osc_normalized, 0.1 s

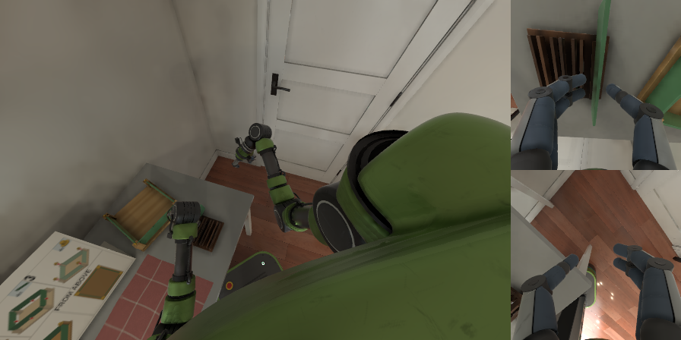R 570 -237 931, 23 0 -97, 9 -100 2, 50, tips 0 -34 146, 12 33 147, -12 33 147. L 421 116 884, -1 0 -100, 75 66 -1, 29, tips 0 24 145, 12 -22 147, -12 -23 146. Base. Camera 94 -36 1656, 47 -27 -84, -50 -87 0

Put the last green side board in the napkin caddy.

[0.000, 0.000, 0.000, 0.000, 0.000, 0.000, 0.20, 0.000, 0.000, 0.000, 0.000, 0.000, 0.000, 0.000, 0.000, 0.000, 0.004, 0.002, -0.035, 0.000, 0.000, 0.000, 0.67, 0.000, -0.012, 0.000, 0.000, 0.011, 0.000, 0.000, 0.011, 0.000, 0.000, 0.000, 0.000]
